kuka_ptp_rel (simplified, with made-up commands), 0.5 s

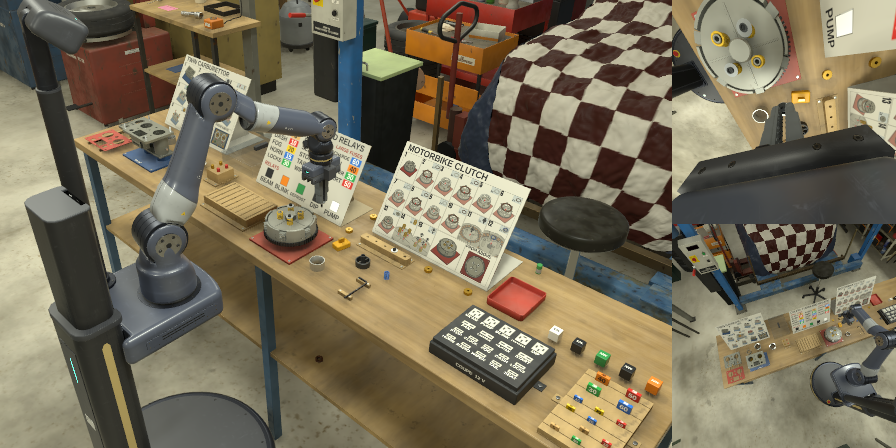R joints 12 34 78 0 68 -102, 532 -96 169, 0 0 -100, 100 1 1, 8. Torso joints 528. Base. Camera -565 -1216 1099, 60 58 -55, 70 -72 0

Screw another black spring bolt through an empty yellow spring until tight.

PTP_REL {A1 -9.48, A2 -7.38, A3 12.62, A4 -0.09, A5 -5.20, A6 -38.71}
GRIP(0.4)
